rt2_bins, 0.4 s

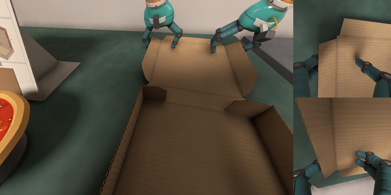R 554 -286 45, 38 8 -92, 16 98 15, 62, tips 0 -39 140, 12 41 142, -12 40 142. L 604 -64 39, 31 -24 -92, -27 -95 16, 63, tips 0 41 141, 12 -37 141, -12 -40 142. Base. Head 0 50. Camera 185 0 217, 64 0 -77, 0 -100 0

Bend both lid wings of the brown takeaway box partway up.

0 127 124 130 130 127 128 127 128 127 128 128 128 128 128 128 128 129 128 129 126 128 126 128 128 128 128 128 126 129 128 128 128 128 128 128 128 128
